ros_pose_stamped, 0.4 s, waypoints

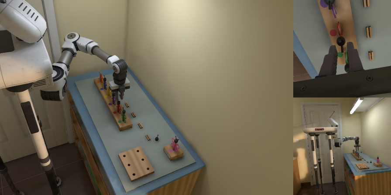R 590 -31 161, 1 0 -100, 100 -2 1, 20. Base. Camera 155 -1020 1117, 40 64 -66, 88 -46 9
pose: {position: {x: 0.5895, y: -0.0305, z: 0.1605}, orientation: {x: 0.714, y: 0.701, z: 0.003, w: 0.002}}
gripper: {position: 0.0202}
base: {forward: 0.0000, left: 0.0000, turn_left: 0.000}

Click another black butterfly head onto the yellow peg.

pose: {position: {x: 0.6266, y: -0.1083, z: 0.1630}, orientation: {x: 0.796, y: 0.605, z: 0.002, w: 0.002}}
